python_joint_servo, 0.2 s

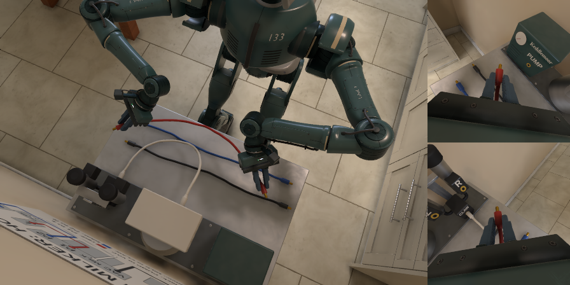R joints 93 56 -100 124 -136 98 -72, 480 -303 146, 54 -47 -70, -65 -76 1, 16. L joints 102 34 -109 120 -124 102 -54, 478 197 155, 55 47 -69, 66 -75 1, 16. Torso joints 351. Base. Camera 706 130 1072, -30 -13 -94, -42 91 0
right.servo_j([1.619, 0.976, -1.746, 2.167, -2.369, 1.715, -1.248])
right.gripper.move(0.016)
left.servo_j([1.786, 0.585, -1.899, 2.087, -2.168, 1.785, -0.936])
left.gripper.move(0.016)
torso.move(0.351)
base.move(0.000, 0.000, 0.000)

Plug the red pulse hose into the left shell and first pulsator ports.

right.servo_j([1.647, 1.000, -1.740, 2.169, -2.377, 1.594, -1.402])
right.gripper.move(0.000)
left.servo_j([1.857, 0.513, -1.878, 2.053, -2.136, 1.702, -1.061])
left.gripper.move(0.000)
